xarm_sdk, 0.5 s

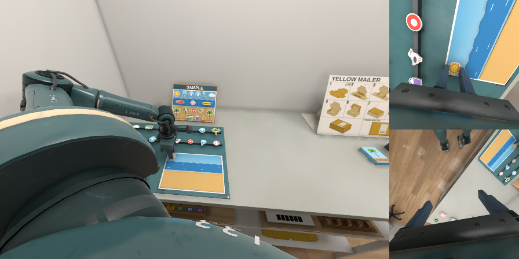R 408 -85 504, 0 0 -100, 0 100 0, 110. L 311 427 24, 0 -1 -100, -77 -64 0, 24. Base. Head 45 42. Camera 89 59 546, 52 52 -67, 71 -71 0
right.set_servo_cartesian([407.9, -84.8, 504.3, -180.0, 0.0, 180.0])
right.set_gripper_position(850)
left.set_servo_cartesian([310.5, 426.5, 24.5, 179.9, -0.4, -50.0])
left.set_gripper_position(186)
base.move(0.0, 0.0, 0.0)
head.move(45.0, 42.1)

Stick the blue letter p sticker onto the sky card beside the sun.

right.set_servo_cartesian([407.5, -85.2, 504.6, -180.0, 0.0, 180.0])
left.set_servo_cartesian([386.9, 402.4, 48.9, 180.0, -0.4, -49.9])
left.set_gripper_position(397)
